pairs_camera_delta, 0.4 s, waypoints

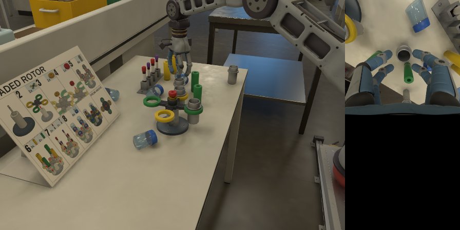R 28 -181 1213, 1 86 51, -45 -46 77, 42, tips 18 -29 146, 18 29 146, -18 29 146, -18 -29 146. Base. Camera 601, 0 -85 -52

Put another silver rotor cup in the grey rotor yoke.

position x=+0 y=+5 z=+10 rotation rx=+0.3 ry=-0.1 rz=+0.1 thumb thumb_x=+0 thumb_y=+0 thumb_z=+0 index index_x=+0 index_y=+1 index_z=+0 middle middle_x=+0 middle_y=+1 middle_z=+0 ring ring_x=+0 ring_y=-1 ring_z=+0 | base forward=+0 left=+0 turn_left=+0.0
